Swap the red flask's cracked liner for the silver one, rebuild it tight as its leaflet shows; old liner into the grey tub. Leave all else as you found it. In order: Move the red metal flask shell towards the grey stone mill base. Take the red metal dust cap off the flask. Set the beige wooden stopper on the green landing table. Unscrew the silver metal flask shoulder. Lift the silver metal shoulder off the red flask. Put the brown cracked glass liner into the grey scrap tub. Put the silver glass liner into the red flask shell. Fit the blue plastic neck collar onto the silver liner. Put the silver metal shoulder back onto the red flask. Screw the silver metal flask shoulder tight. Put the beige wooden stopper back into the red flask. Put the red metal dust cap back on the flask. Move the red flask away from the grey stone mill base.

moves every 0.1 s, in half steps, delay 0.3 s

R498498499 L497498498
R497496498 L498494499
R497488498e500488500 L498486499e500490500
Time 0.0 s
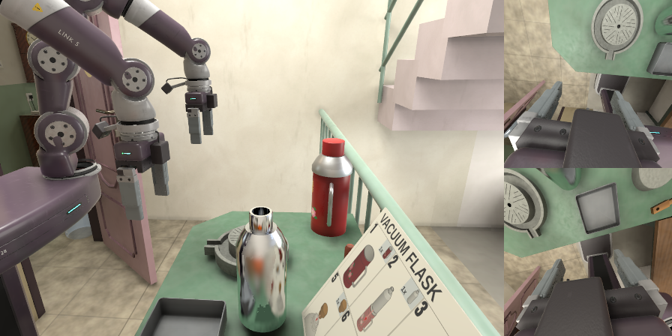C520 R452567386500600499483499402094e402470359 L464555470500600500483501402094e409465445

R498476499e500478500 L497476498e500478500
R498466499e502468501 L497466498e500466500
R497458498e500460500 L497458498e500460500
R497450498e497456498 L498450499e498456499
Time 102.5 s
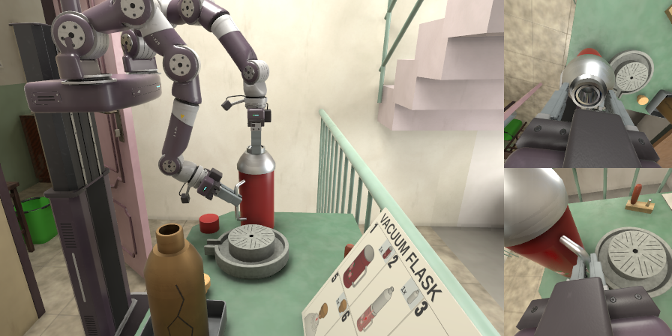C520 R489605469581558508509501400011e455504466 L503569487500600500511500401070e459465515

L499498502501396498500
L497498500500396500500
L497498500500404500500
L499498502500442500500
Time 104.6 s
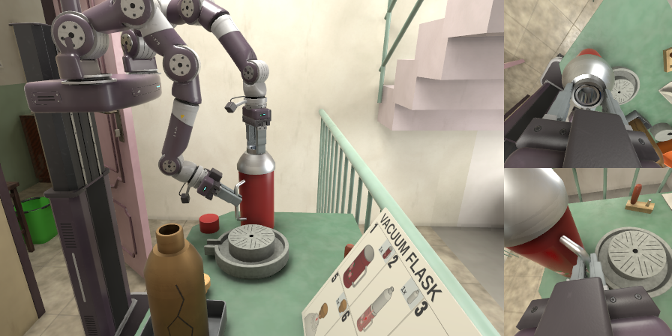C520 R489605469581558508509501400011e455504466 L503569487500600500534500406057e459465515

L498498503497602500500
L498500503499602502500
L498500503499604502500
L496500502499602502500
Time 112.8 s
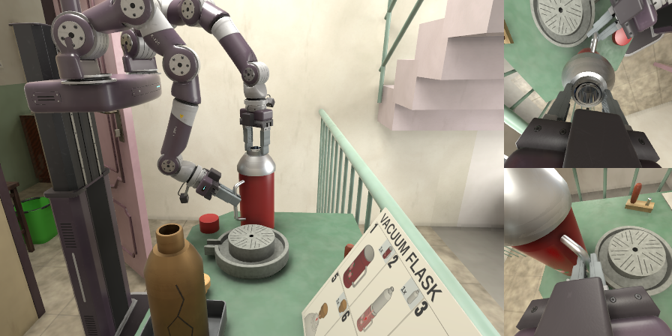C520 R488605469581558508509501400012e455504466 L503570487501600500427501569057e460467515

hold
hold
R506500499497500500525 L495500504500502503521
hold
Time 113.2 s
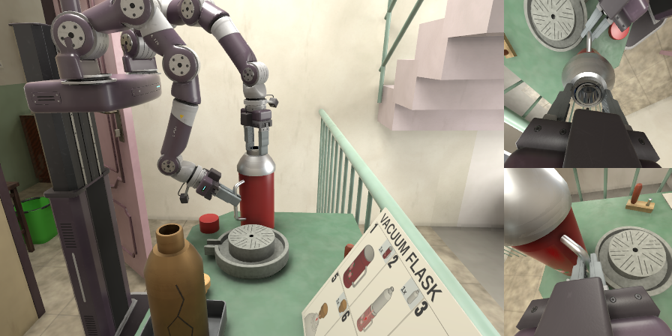C520 R489605469581558508509501400012e455504466 L503570487501600500438501579057e459466515

hold
L499498502500502500500
R486488499 L498486503
R464474497 L496466502
R449462494500502500500 L497454500
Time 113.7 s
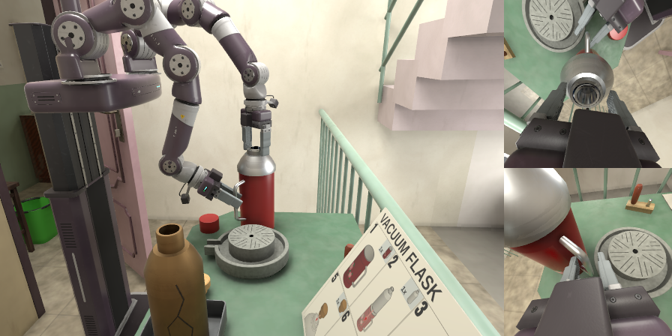C520 R489606469581558508509500400037e455504466 L503571487500600500439500579078e460467515

R437456490 L497452500
R444468477499508504540 L499466502500482500500
R462492458499516514500 L499484502500448500500
R480512444500520523500 L499496502502426501500
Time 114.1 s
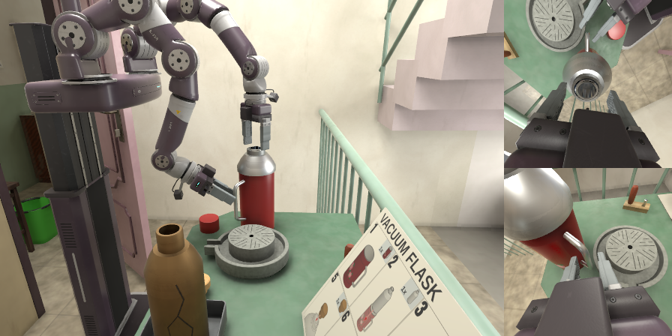C520 R483601468581559507509500400037e454501466 L503565487500600500440500580078e458462516

R489520436501524528500 L499500502502418501500
R491524433501526528500 L500500500500420500500
R491524433504526528500 L497498500501420498500
R489524436505526529500 L482498501501436498512
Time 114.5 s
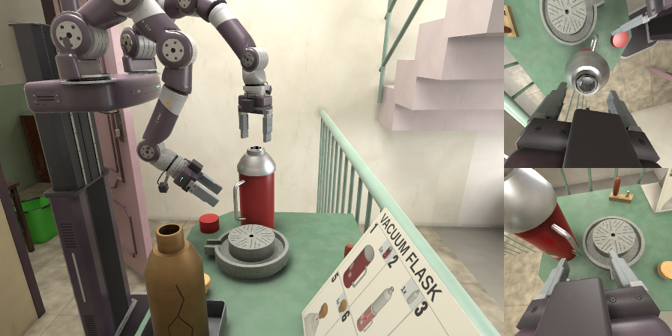C520 R474598460575567499499500400077e454495460 L503560487500600500417500555078e458459516

R489524436505526529500 L457498497500466500500
R489524436506524528500 L431498492500486500500
R489524436506524528500 L409498488500490500500
R490524434508524529500 L395498485500490500500
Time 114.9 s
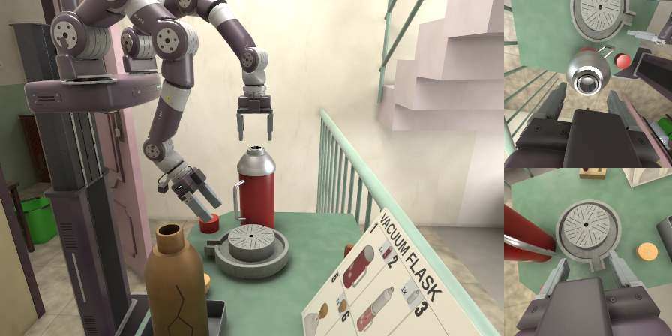C520 R472604445558581489480501402077e456490448 L502561487501600500400501501089e457458516

R492524435511524529500 L391500487500490503500
R490522437512524530500 L399516487500488503500
R492522435514522528500 L410540489500484500500
R493524437515522527500 L434566494500478500500
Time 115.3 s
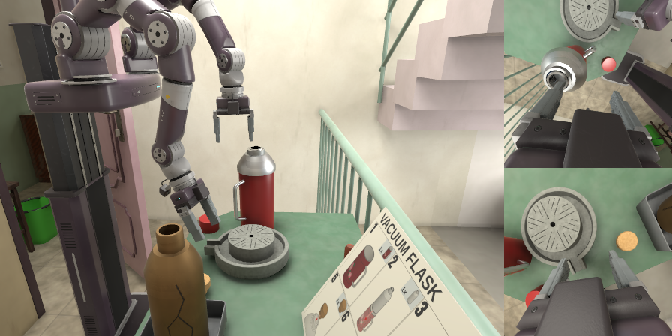C520 R470610431537592486463501407077e456488436 L483561484501600500400501491090e448451513

R495524435516522528500 L463590499500472503500
R493520444513518525500 L486602502499470502500
R494514455511514519500 L496608502499470502500
R496508472509508512500e485522483 L498608503498470499500e514554488
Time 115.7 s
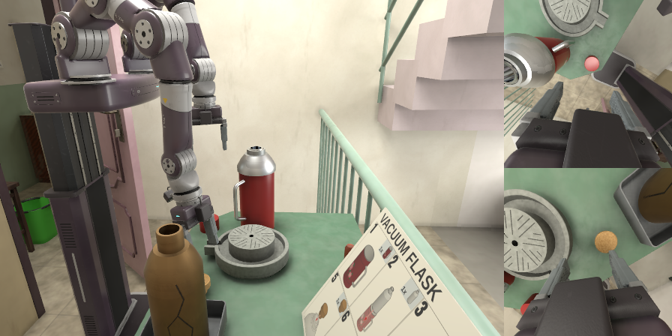C520 R468616416516598492447501415077e454490424 L465570482501600500403501478090e441452507

R496502489 L498604503498470499500
L496604502498470499500
L498600503498472499500
L500582503498478499500
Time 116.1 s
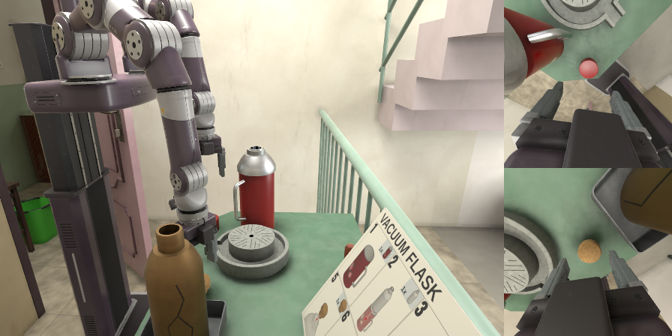C520 R467620406500600500439501421077e452495418 L463593481500600500410500456090e445471502

L500558503498484499500
L499534502498490499500
L499514502
hold
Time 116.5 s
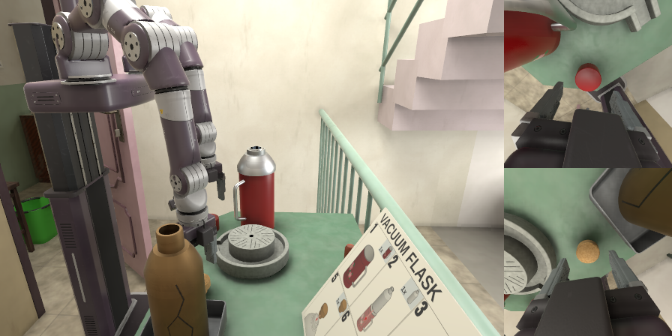C520 R467620406500600500439500421077e452495418 L463614482499600501421500438090e447491500

L499498502498500499500
hold
hold
hold
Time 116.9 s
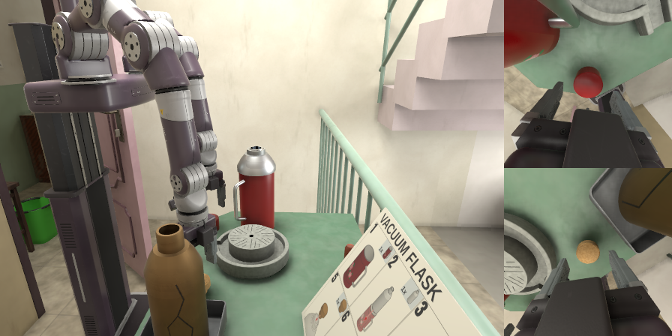C520 R467620406500600500439500421077e452495418 L463618481500600500424500435090e447496500

hold
R498496503
hold
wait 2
R499518502 L499516502
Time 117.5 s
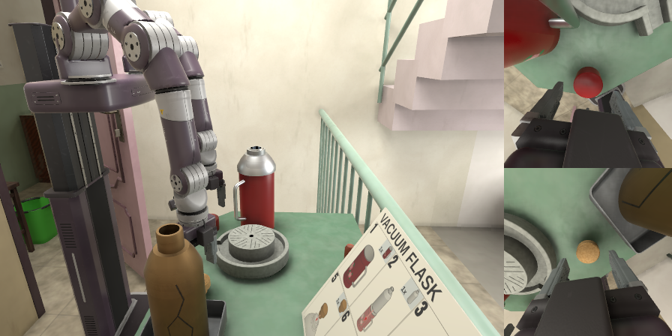C520 R467619406500600500439500421077e452495418 L463618481500600500424500435090e447496500

R499538502 L498534503
R499544502 L498542503
R499538502 L498542503
R498522503 L498540503
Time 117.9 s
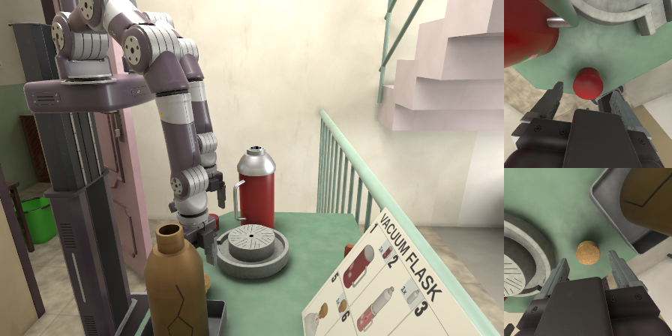C520 R467623406500600500439500421077e452497418 L463621482500600500424500435090e447498500

L498532503
L496518502
hold
L500498500
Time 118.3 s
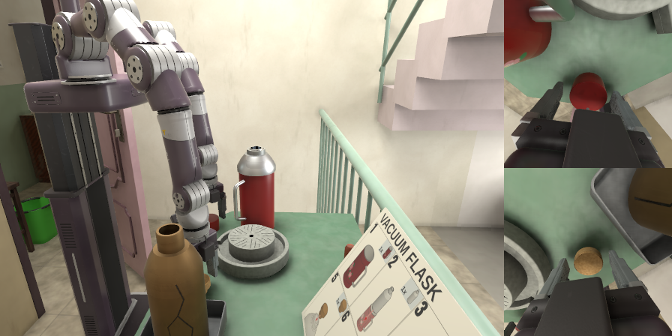C520 R467630406500600500439500421077e451505418 L463630482500600500424500435090e446508501

hold
R499498502500500500460 L499498502500500500460
R499498502500500500460 L499498502500500500460
R499498502498500499460 L499498502500500500460
R497496500498500499460
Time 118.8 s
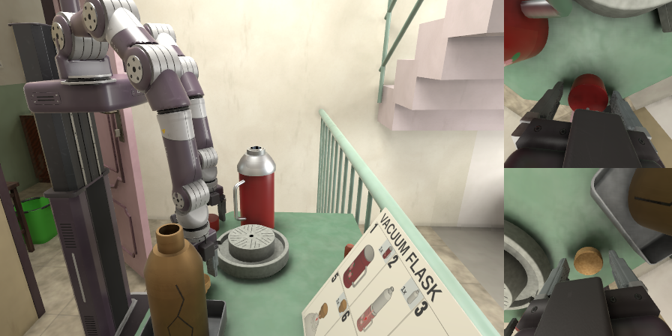C520 R467629406500600500439500421077e451505418 L463632482500600500424500435090e445510502

R497496500500500500490 L499498502500500500460
R499498502500500500490 L499498502500500500490
R499494502500500500490 L499494502500500500490
R499472502 L499472502498500499490
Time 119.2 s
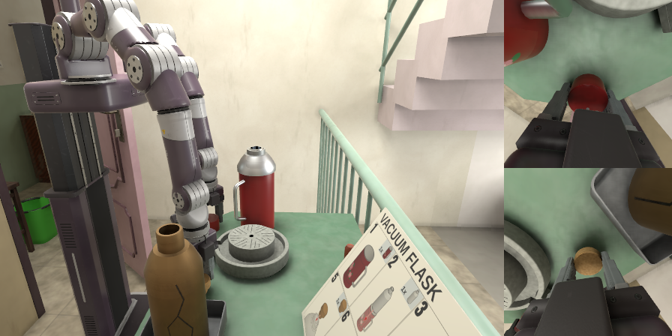C520 R467629406500600500439500421050e451505418 L463632482500600500424500435064e445510502

R499448502 L499450502
R498440503 L496442502
R498446503 L496446502
R498468503 L498468503
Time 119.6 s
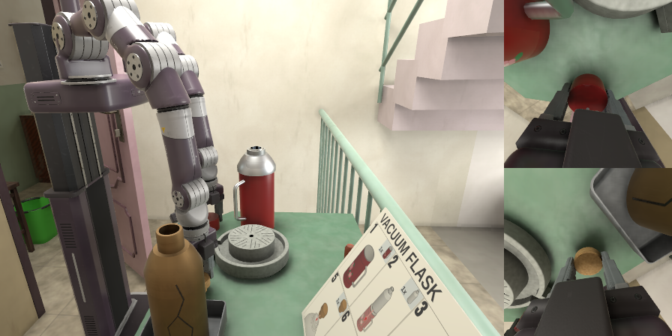C520 R467627406500600500439500421050e451503418 L463630482500600499424500435064e446508501

hold
L499498502
hold
R498496503 L499496504500498500500
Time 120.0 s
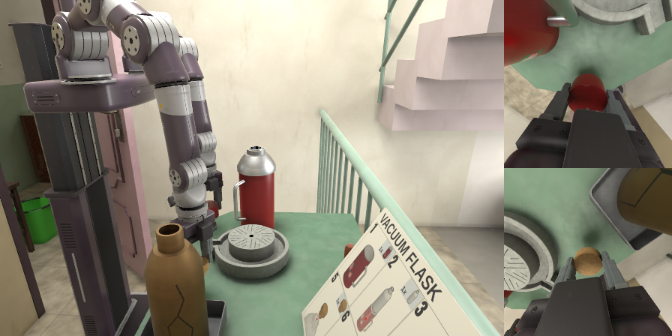C520 R467617406500600500439500421050e452492418 L463619482500600499424500435064e447497500

R503484512500496500500 L502484514500496500500
R509468527500492500500 L503468525500494500500
R519448545500486500500 L508452542500490500500
R522436560500480500500 L510438556502486501500
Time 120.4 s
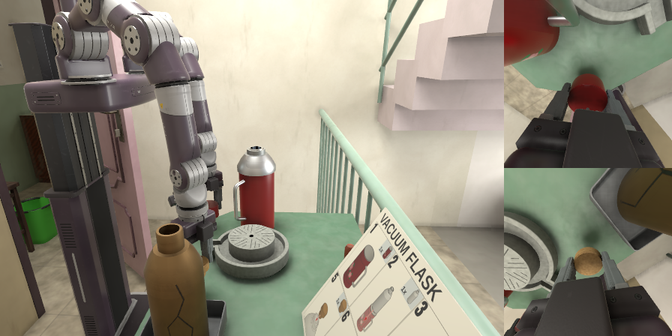C520 R467617406500600500439500421050e452492418 L463619482500600500425500434064e447497500

R526426568500478500500 L512428563502482501500
R526424568502476501500 L513426565503482500500
R527422569502476501500 L513424565503482500500
R529420570502476501500 L513422565502480501500
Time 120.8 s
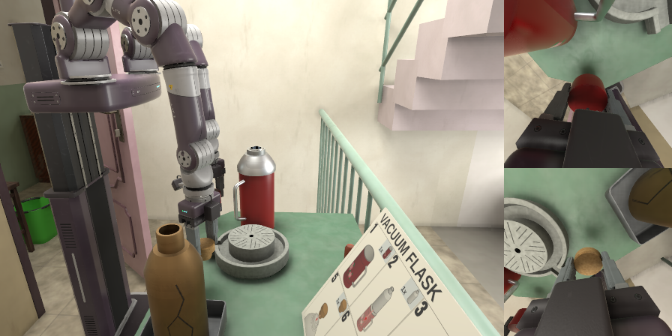C520 R471607414501600499447500415050e455482425 L465610490500600499430500429064e450486505

R529422570502474501500 L514424567502478501500
R529424570502476501500 L514424567502478501500
R528424572502476501500 L514424564502478501500
R526422571502476501500 L514424564502478501500
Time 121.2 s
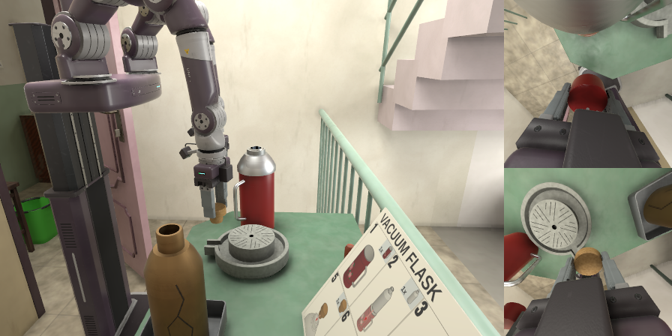C520 R478590429500600499463499407050e458466437 L468593504500600500441500420064e454468515

R529420570503476500500 L514422567500476500500
R529422570503478500500 L513426565502476501500
R528422572502478501500 L514430561503478500500
R529424573502478501500 L512440553503482500500
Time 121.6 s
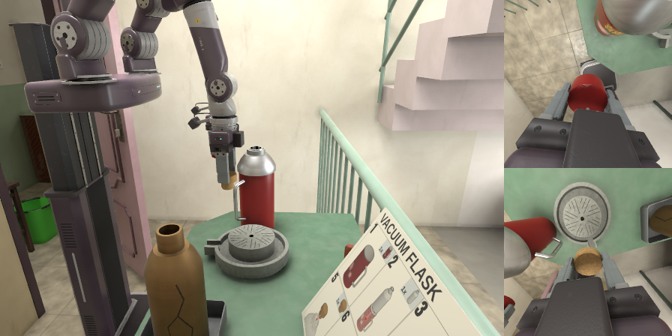C520 R484574444500600499481499402050e456452450 L472576518500600499455500411064e454452527

R533434578502476501500 L508454539502486501500
R536452584502476501500 L504470524502490501500
R540478592500476500500 L503484512
R540504592501476498500
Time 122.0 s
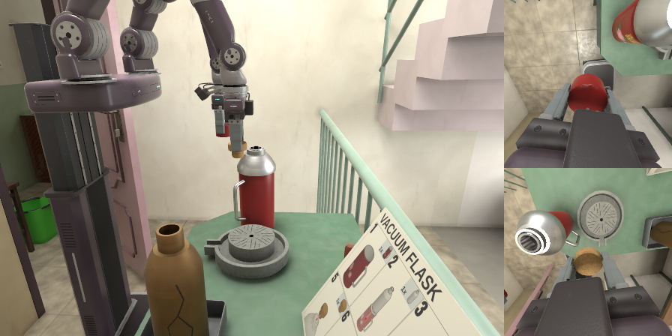C520 R491557459500600499498499400050e452441460 L475562531501600500470500405064e450440539

R533520581503480500500
R527524564503484500500
R513528535
R505530516501496498500
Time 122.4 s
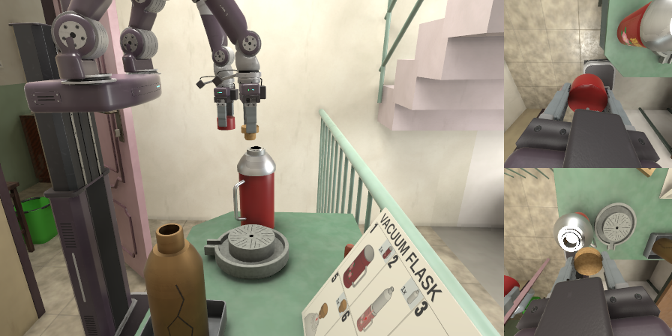C520 R500552478500600499516499401050e454442471 L476558534500600500474500403064e449437541

R499520504
hold
hold
hold
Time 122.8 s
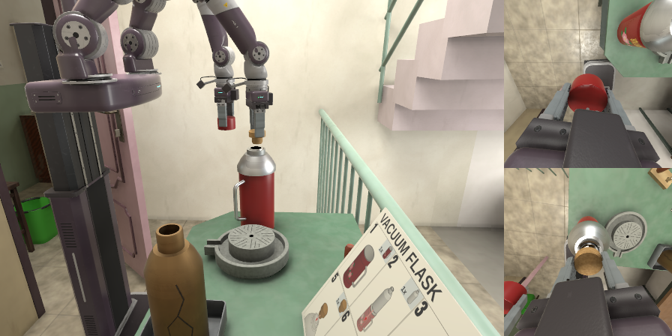C520 R504558487500600499523500403050e458449477 L476558535500600500474500403064e449437541

hold
hold
R498498499 L498498499
L497498498
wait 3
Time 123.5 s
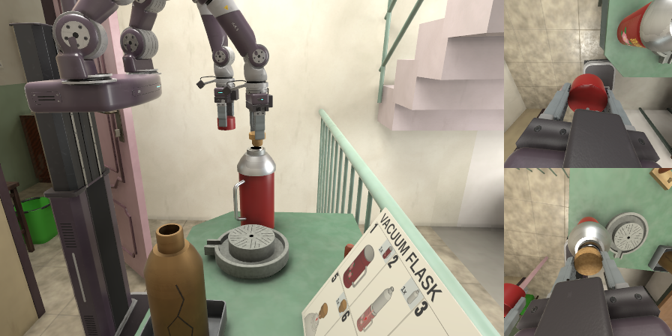C520 R504559487500600500524500403050e458450477 L476558534500600500474500403064e449437541

R494508495
R489516491501502498500
R491520493
R494522498
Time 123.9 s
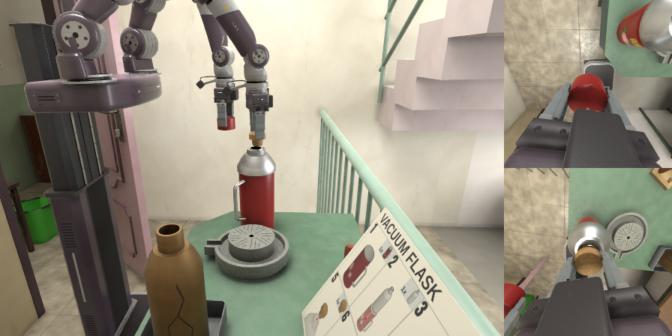C520 R504559487500600500524500403050e458450477 L476558534500600500474500403064e449437541

R497524500
R498522499
R498512499
hold
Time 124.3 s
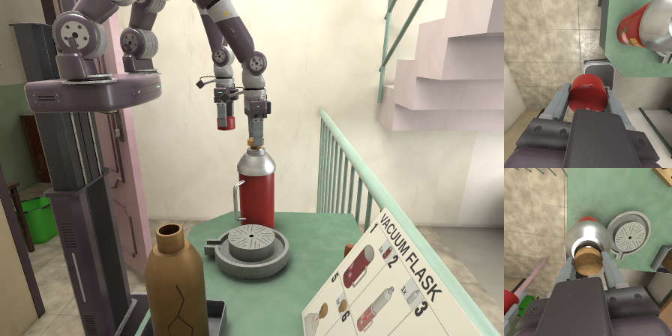C520 R502564486500600500523500403050e459452476 L476558534500600500474500403064e449437541

R497502500500500500500
hold
R497502500500500500526
hold
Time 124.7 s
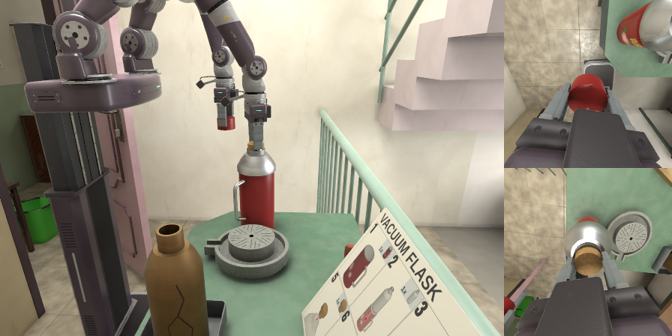C520 R503566486500600500523500403050e460454476 L476558534500600500474500403064e449437541

hold
R498498499
R497492498
R496470499
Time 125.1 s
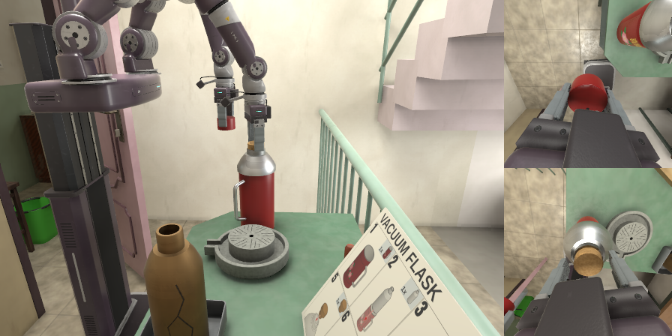C520 R503567486500600500523500403076e460455477 L476558534500600500474500403064e449437541

R494450498501500498500
R483450492502502491500
R468466483503502482500
R452488473506504472500
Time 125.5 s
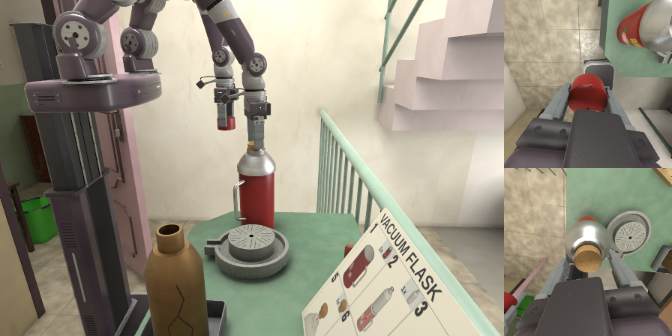C520 R502563486501600500523500403076e459453476 L476558534500600500474500403064e449437541

R444508467507506465460 L501498496
R444528467506506466500 L507496481500506500500
R449544468506506466500 L519494462500510500500
R453564469506506466500 L534492443500514500500
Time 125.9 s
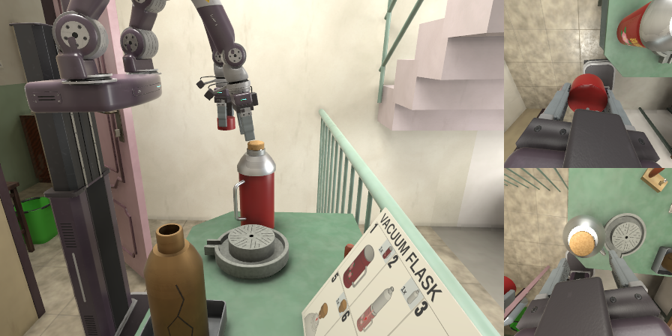C520 R495558482517598504520500402076e451442473 L476558534500600500474500403064e449437541

R460576469506506466500 L543492427498518499500
R466572476503508470500 L546490417498520499500
R472560484502510474500 L547488413498520499500
R481548493503518477500 L546488414497516500500
